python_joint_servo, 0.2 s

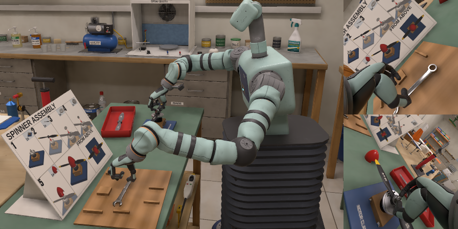R joints 77 49 -60 121 79 -102 103, 498 -68 86, 1 1 -100, 97 24 1, 3, tips 13 27 90, 15 49 91, 6 37 53. L joints 35 62 -3 79 90 -81 14, 587 464 45, 1 0 -100, -98 20 -1, 14, tips 14 -21 90, 14 -58 92, 5 -37 62. Torso joints 199. Base. Camera 415 1499 683, 1 -93 -36, -100 -1 -1
right.servo_j([1.347, 0.854, -1.052, 2.105, 1.376, -1.785, 1.793])
right.gripper.move(0.003)
right.move_thumb(0.013, 0.027, 0.090)
right.move_index(0.015, 0.049, 0.091)
right.move_middle(0.006, 0.037, 0.053)
left.servo_j([0.619, 1.082, -0.059, 1.384, 1.568, -1.407, 0.242])
left.gripper.move(0.014)
left.move_thumb(0.014, -0.021, 0.090)
left.move_index(0.014, -0.058, 0.092)
left.move_middle(0.005, -0.037, 0.062)
torso.move(0.199)
base.move(0.000, 0.000, 0.000)

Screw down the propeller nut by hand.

right.servo_j([1.349, 0.851, -1.056, 2.103, 1.377, -1.790, 1.796])
right.gripper.move(0.000)
right.move_thumb(0.016, 0.036, 0.086)
right.move_index(0.017, 0.040, 0.086)
left.servo_j([0.618, 1.082, -0.059, 1.384, 1.569, -1.407, 0.241])
left.move_thumb(0.014, -0.020, 0.090)
base.move(0.000, 0.000, 0.001)
